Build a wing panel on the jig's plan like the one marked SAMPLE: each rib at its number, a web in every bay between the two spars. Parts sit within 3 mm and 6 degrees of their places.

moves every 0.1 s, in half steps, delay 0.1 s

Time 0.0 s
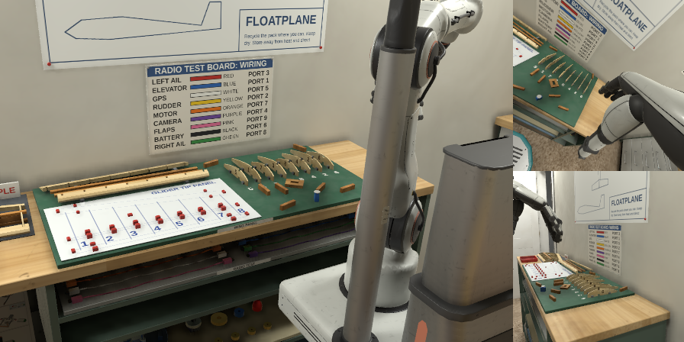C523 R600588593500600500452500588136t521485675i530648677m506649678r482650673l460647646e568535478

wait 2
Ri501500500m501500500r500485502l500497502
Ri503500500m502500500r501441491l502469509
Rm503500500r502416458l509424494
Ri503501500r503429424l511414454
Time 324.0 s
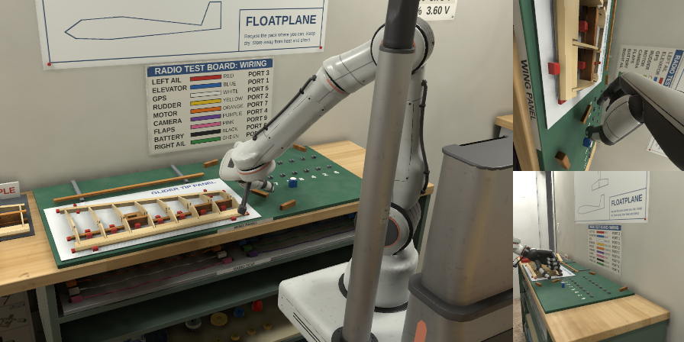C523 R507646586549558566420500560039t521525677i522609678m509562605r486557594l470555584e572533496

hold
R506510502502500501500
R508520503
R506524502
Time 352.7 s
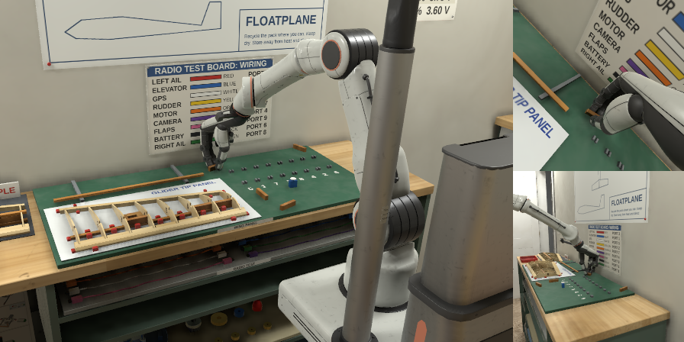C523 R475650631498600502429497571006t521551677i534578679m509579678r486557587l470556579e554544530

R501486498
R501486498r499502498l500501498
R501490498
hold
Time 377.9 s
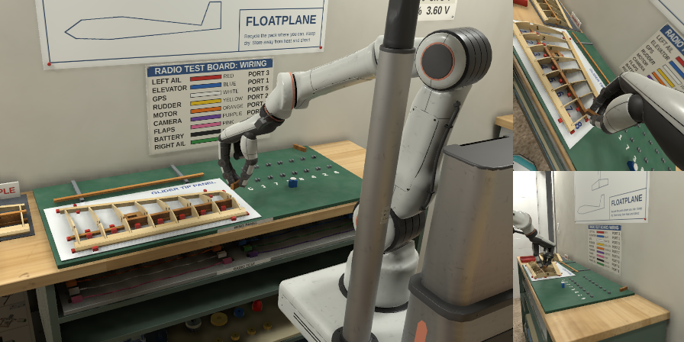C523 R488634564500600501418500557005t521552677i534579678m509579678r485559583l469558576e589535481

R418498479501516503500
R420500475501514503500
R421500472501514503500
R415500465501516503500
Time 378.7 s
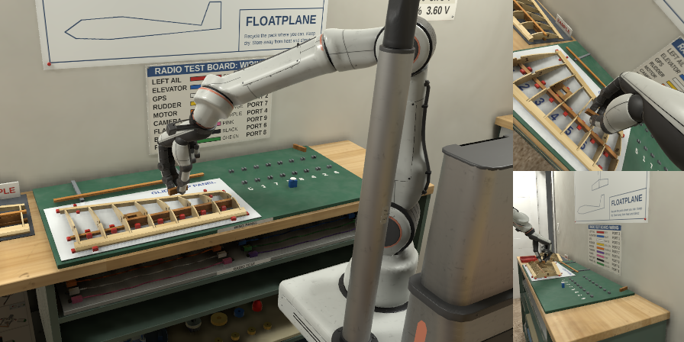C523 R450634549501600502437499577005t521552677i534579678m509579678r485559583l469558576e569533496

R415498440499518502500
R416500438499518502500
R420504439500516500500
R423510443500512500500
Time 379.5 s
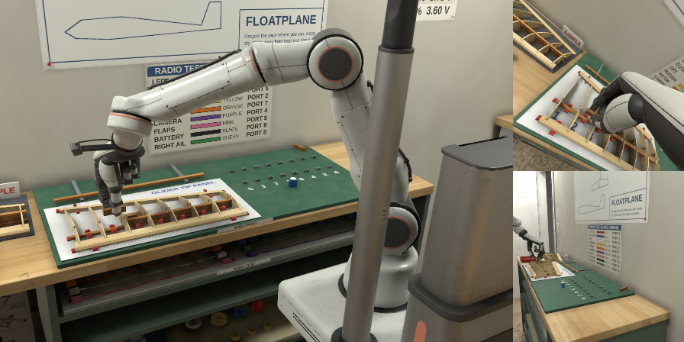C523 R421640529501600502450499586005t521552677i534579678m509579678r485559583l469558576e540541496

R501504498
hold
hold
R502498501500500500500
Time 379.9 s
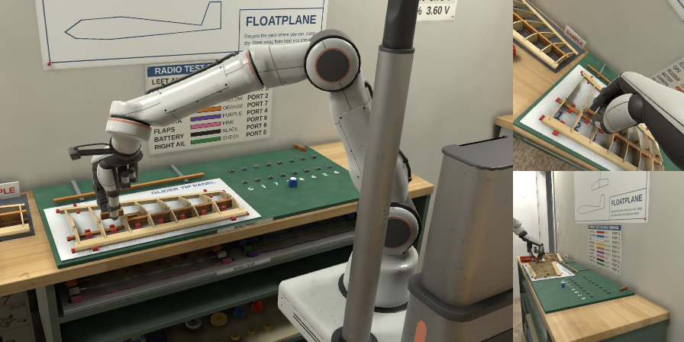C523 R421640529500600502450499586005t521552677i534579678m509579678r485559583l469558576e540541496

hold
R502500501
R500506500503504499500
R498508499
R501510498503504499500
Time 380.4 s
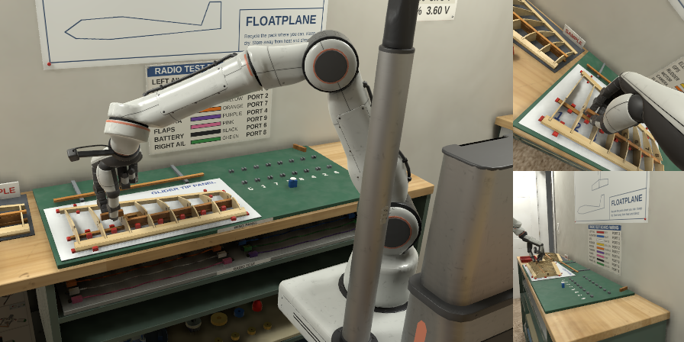C523 R421641529501600503451498587005t521552677i534579678m509579678r485559583l469558576e538542496

R502508501
R502508501
R502508501
R503510499
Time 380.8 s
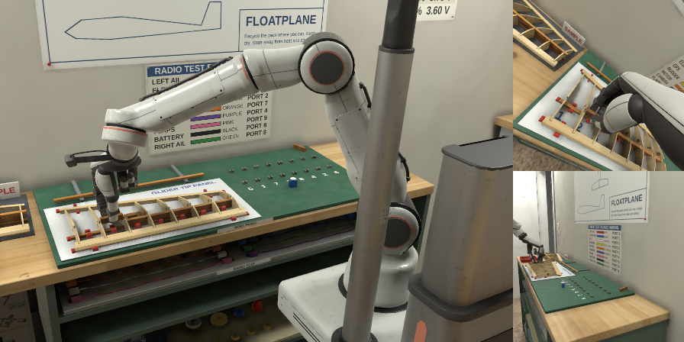C523 R421643529501600504452498588005t521552677i534579678m509579678r485559583l469558576e537543496

R503510499
R503510499
R502510501
R502508501
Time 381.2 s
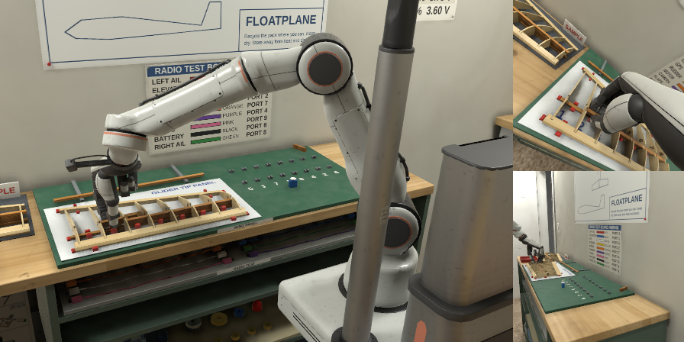C523 R421646529502600504452498588005t521552677i534579678m509579678r485559583l469558576e536543496

R504506501
hold
R503500499
hold
hold
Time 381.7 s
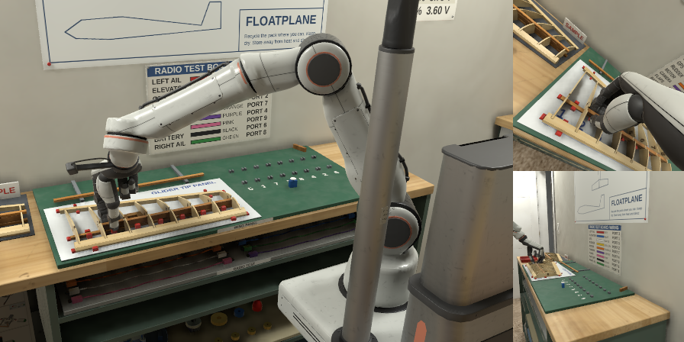C523 R421647529501600504452498588005t521552677i534579678m509579678r485559583l469558576e536543496

hold
hold
hold
R504498501
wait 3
Rt501504499i499497499m500498499
R503496499t500501500i500499500m500499500
R503494499t500499500i500501500m500501500
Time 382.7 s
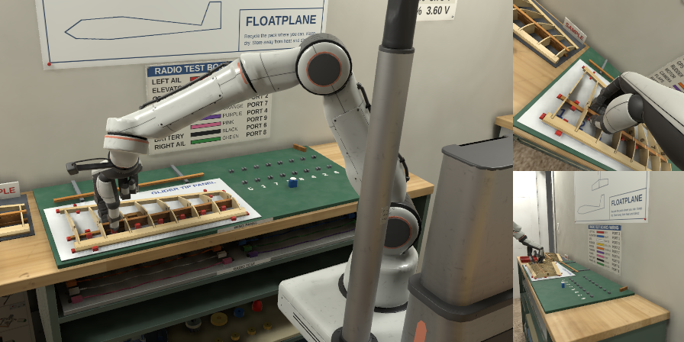C523 R421647529501600504452498588007t521551677i534579679m509579678r485559583l469558576e536543496

R502492501t500499500i500502500m500502500
R502490501t500498500i500503500m500502500
R502484501t500498500i500503500m500503500
R503466503t500494500i500507500m500506500r500499502l500499502
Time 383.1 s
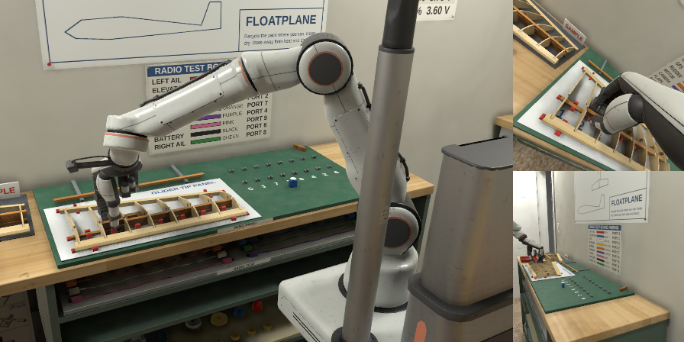C523 R421644529501600504452497588012t521549677i534583678m509582678r485559584l469558576e537543496

R509448510m500507500r500499503l501497504
R530446534500502500500m500505500l501498504
R552456561500504500500r500500503l501498504
R565474579499508502500r500500503l501500502
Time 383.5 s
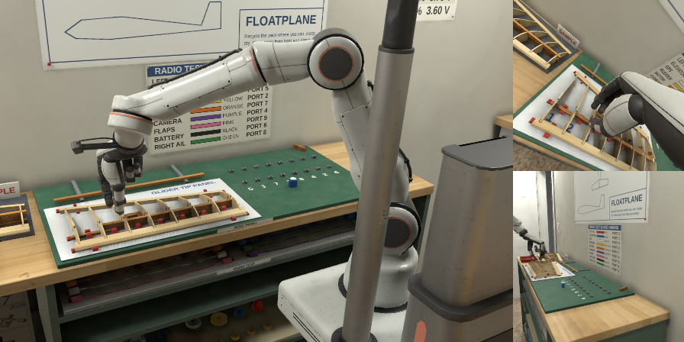C523 R427635536501600504453497588022t521545677i534588678m509588678r486558587l469556580e544539497

R568486582499512502500r500500503l501500503
R570494583500516500500r500500503
R568496582500518500500r500500503l500500503
R568498582500518500500r500500503
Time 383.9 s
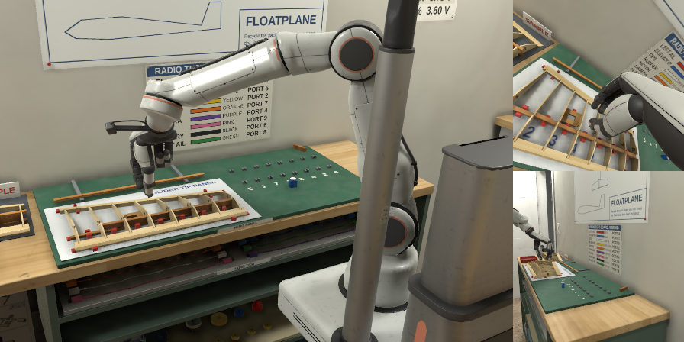C523 R442633554500600502463498593022t521544677i534588678m509588678r486558591l470555583e554536499

R572500583502518501500r500499502
R570498583502520501500r500499502
R569498580502520501500
R570498583502520501500
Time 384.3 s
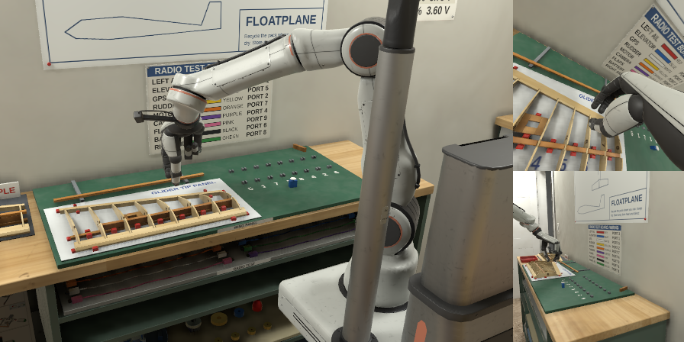C523 R459633574499600502478498598022t521544677i534588678m509588678r486557594l469555585e560535501

R568498582502520501500
R570498584502520501500
R568498582502520501500
R568498582502520501500
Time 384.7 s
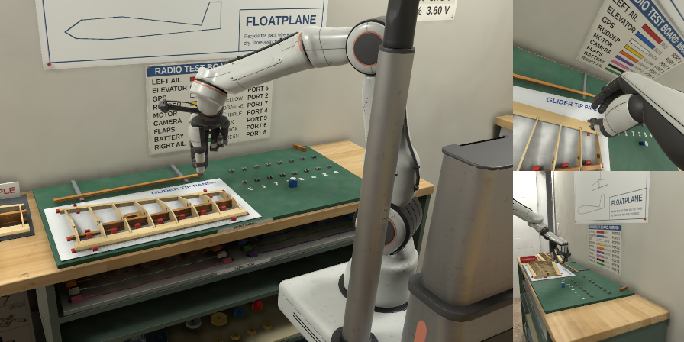C523 R472633590498600502491498600022t521544677i534588678m509588678r486557594l469555585e562535503

R568498582504518499500
R568498582504518499500
R570498583502520501500
R568498582502520501500
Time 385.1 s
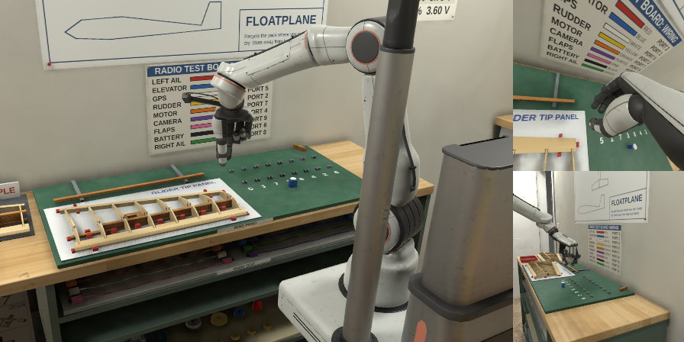C523 R489633611497600502507498600022t521544677i534588678m509588678r486557594l469555585e563535507

R568498582504520501500
R568498582504520501500
R568498582504520499500
R568498584504520499500
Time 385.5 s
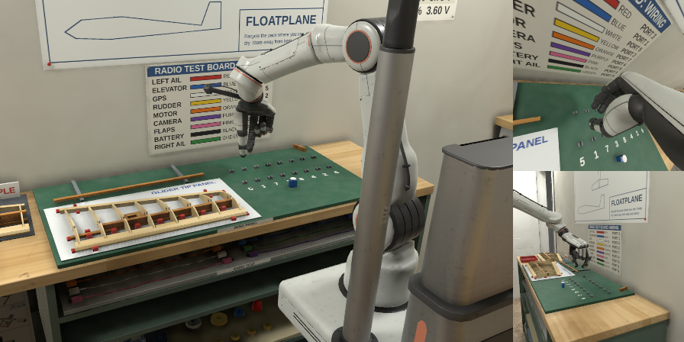C523 R504633629497600504522497598022t521544677i534588678m509588678r486557594l469555585e562536513

R568498584504518501500
R568498582502518501500
R568498582503520499500
R568498582504520499500
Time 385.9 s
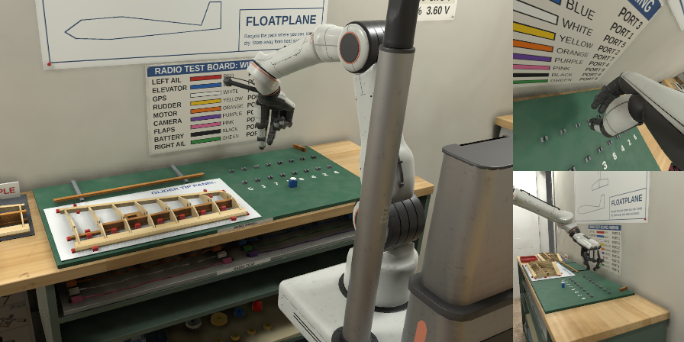C523 R517633645496600504534498594022t521544677i534588678m509588678r486557594l469555585e561539523

R570498584504520499500
R568498582504518501500
R566500581504518501500
R568506582504516499500
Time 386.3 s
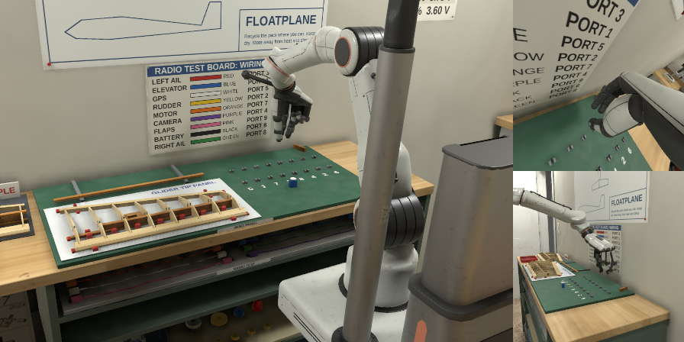C523 R532633663496600505547497588022t521544677i534588678m509588678r486557594l469555585e561545534

R565514581504512499500
R556530569
R546542555503504499500
R526544533
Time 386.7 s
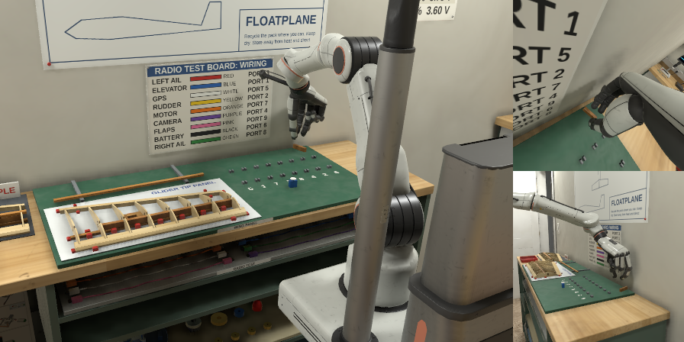C523 R545639678496600505552497585022t521544677i534588678m509588678r486557594l469555585e562552546

R509532512
R500514500
hold
hold
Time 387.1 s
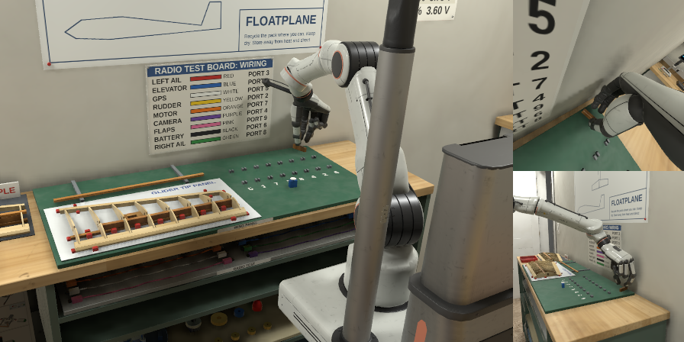C523 R546644680496600507552496585023t521544677i534588678m509588678r486557594l469555585e562553548

hold
hold
R499498497
R497498497
hold
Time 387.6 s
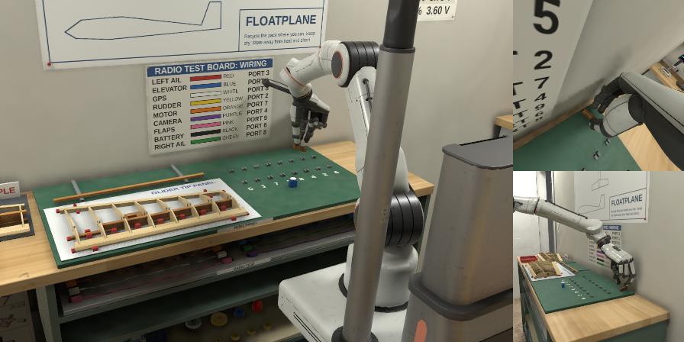C523 R545644679497600507552496585023t521544677i534588678m509588678r486557594l469555585e562553548

hold
hold
R504504501t500498500i500503500m500503500
R505508504
R505512504
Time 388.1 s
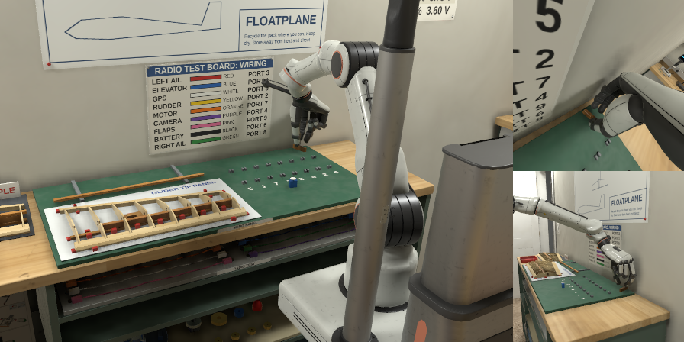C523 R546645680497600507552496585026t521543677i534590678m509591678r486557594l469555585e562554549

R504510501
R503510499499502502500
R501510498
R501512498
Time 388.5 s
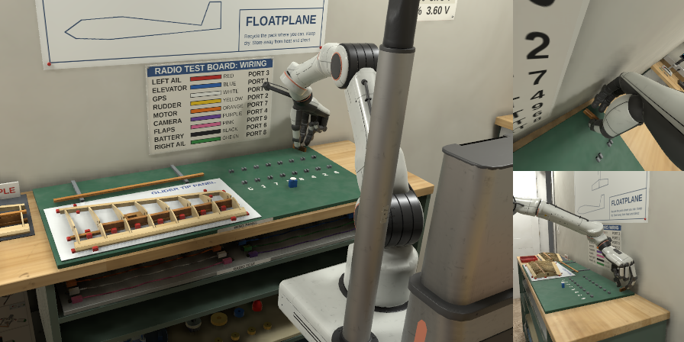C523 R546648681496600506553497585027t521542677i534591678m509591678r486557594l469555585e562555550

R501512498
hold
R501500498
hold
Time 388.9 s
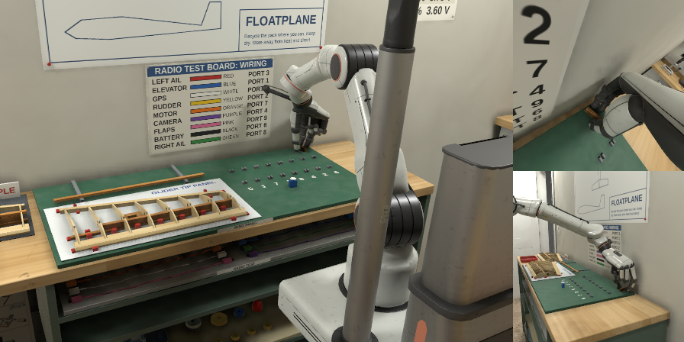C523 R546650680496600506553497585027t521542677i534591678m509591678r486557594l469555585e562555550

hold
R501500498
hold
R501500498
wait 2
R501500498
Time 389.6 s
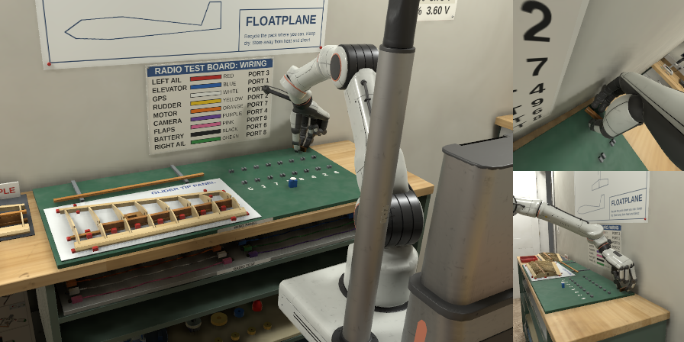C523 R546650681496600506553497585027t521542677i534591678m509591678r486557594l469555585e562555550

hold
hold
Rt500499499
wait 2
Rt500503500i500496500m500496500
Rt500504500i500494499m500494499
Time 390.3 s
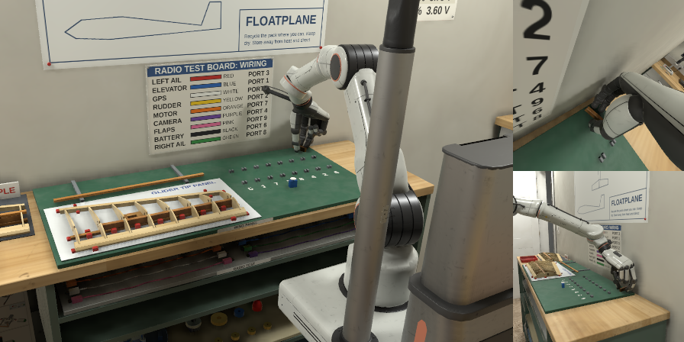C523 R546650680496600506553497585027t521542676i534590678m509591678r486557594l469555585e562555551

Rt500504500i500493499
Rt500504500i500494500m500495500
Rt500504500m500496500
Ri500496500m500496500
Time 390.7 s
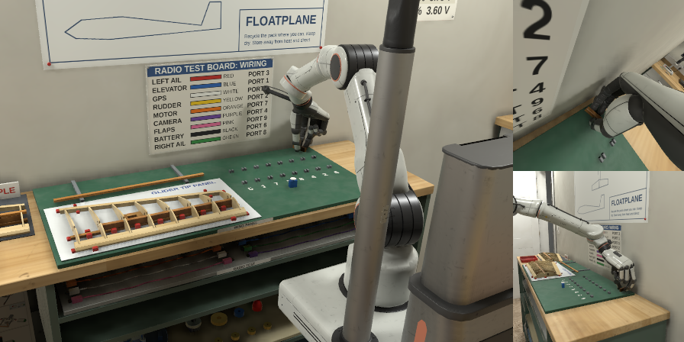C523 R546650680496600506553497585014t521547676i534583678m509584678r486557594l469555585e562555551

Rt500504500i500494500m500495500
Rt500504500i500494500m500495500
Rt500504500i500494500m500495500
Rt500501500i499498500m500499500
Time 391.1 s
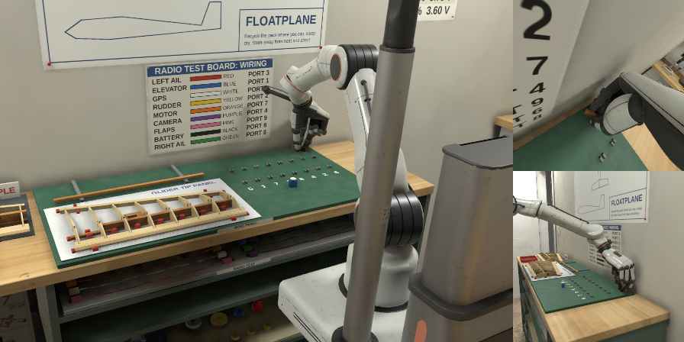C523 R546650681496600506553497585007t521550677i534577679m509579678r486557594l469555585e562555551

R501500498t500505499i499497499m500499499r500500498l501500498
Rt501506498r500500496l501501496
Rt501508498i499496499m500496499r500500496
Rt501507498r500500496l501501496
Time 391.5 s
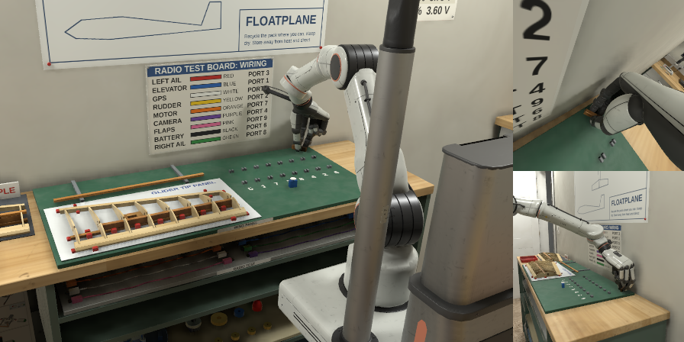C523 R546650681496600506553497585006t521551677i534577679m509579678r486557590l470556581e562555551

Rr500500496l500501497
R501496498i499495498r500501496l500501497
R501492498
R501486498r500501497l500501498
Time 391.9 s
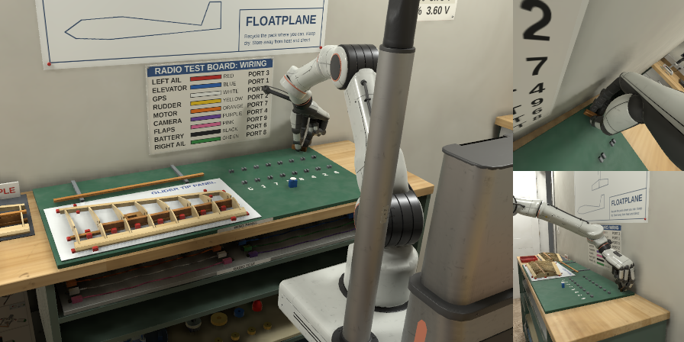C523 R546650680496600506553497585005t521551677i534577679m509578679r486558586l470557578e562555550

R501484498
R500486500
R500492500
R501496498
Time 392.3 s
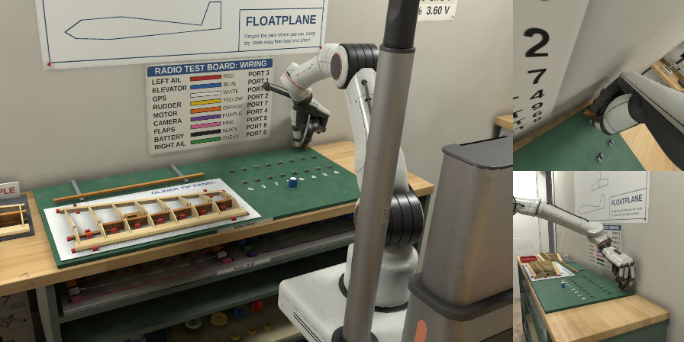C523 R546647681496600506553497585005t521551677i534577679m509578679r486558584l469558576e562555550

hold
hold
hold
R499476496
R493452491
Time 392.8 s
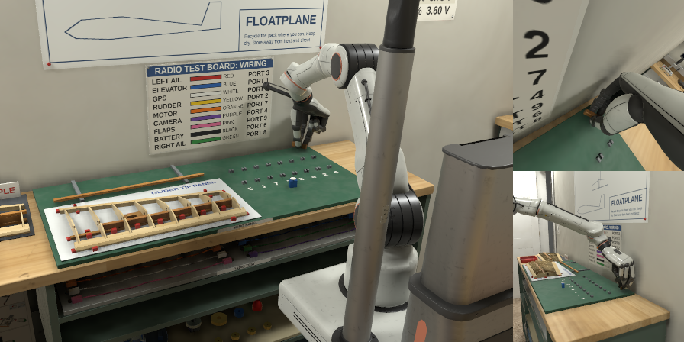C523 R546644680496600507553497585005t521551677i534577679m509578679r486558584l469558576e562554549

R477438470502498501500
R459440449501494498500i500497499r499501499
R443456433499492497500
R434474423498490499500
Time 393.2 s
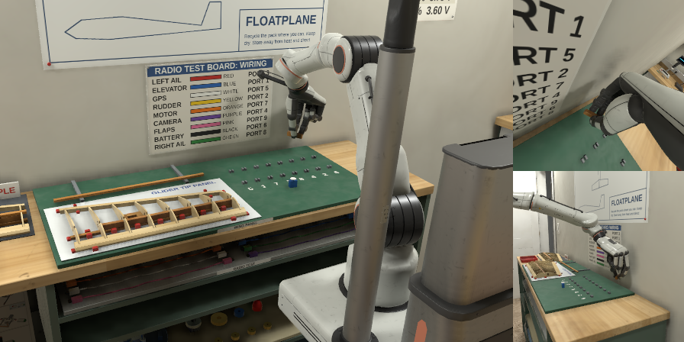C523 R536633669496600507549496587005t521551677i534577679m509578679r485559584l469558576e561548540

R430490416498486499500
R432496416498484499500
R430500416497484501500
R432500416497484501500
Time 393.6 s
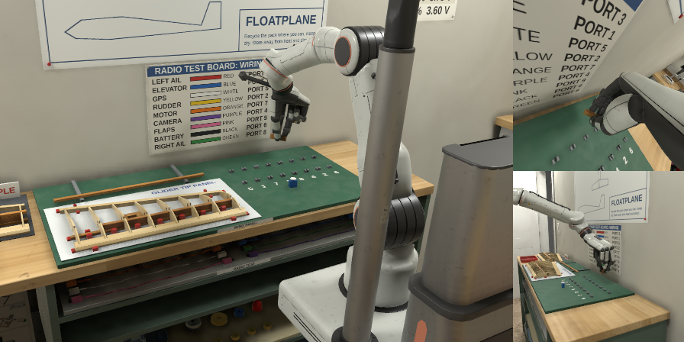C523 R522633653496600507540495591005t521551677i534577679m509578679r485559584l469558576e560541527

R430500416497482501500
R430500416497482501500
R430500416498482499500
R432500418498482499500
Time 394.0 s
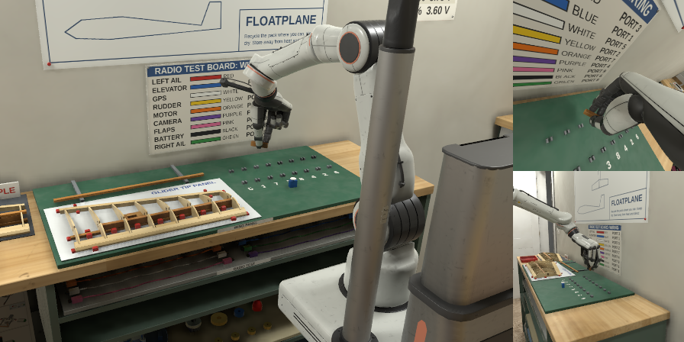C523 R507633635496600507528495596005t521551677i534577679m509578679r485559584l469558576e561538517

R430498417497482501500
R432498416497484501500
R432500416497482501500
R432500418497482501500
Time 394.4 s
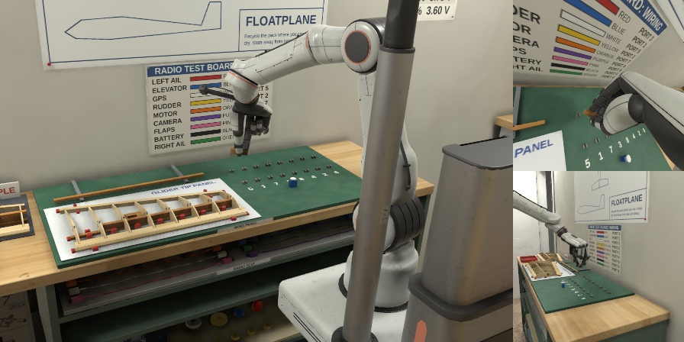C523 R491633617495600506515494599005t521551677i534577679m509578679r485559584l469558576e562536509

R432500418497482501500
R432500418497482501500
R432500418497484501500
R432500416496484501500
